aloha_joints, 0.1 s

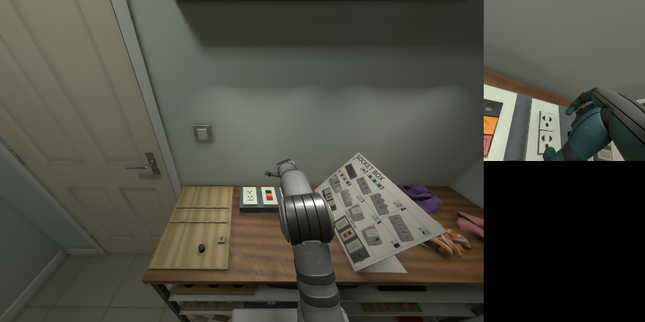R joints -18 32 -26 87 -13 34 44, 603 -65 121, -1 -2 -100, 81 -58 0, 36, tips 13 6 97, 13 73 98, 6 37 62. Torso joints 536. Base. Camera 29 158 677, 82 0 -57, 0 -100 0
[-0.322, 0.559, -0.462, 1.517, -0.233, 0.592, 0.765, 0.45, 0.013, 0.006, 0.097, 0.013, 0.073, 0.098, 0.006, 0.037, 0.062, 0.536, 0.000, 0.000, 0.000]

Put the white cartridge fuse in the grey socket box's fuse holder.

[-0.582, 0.456, -0.558, 1.666, -0.387, 0.668, 0.959, 0.29, 0.014, 0.016, 0.091, 0.014, 0.063, 0.092, 0.006, 0.037, 0.063, 0.536, 0.000, 0.000, 0.000]
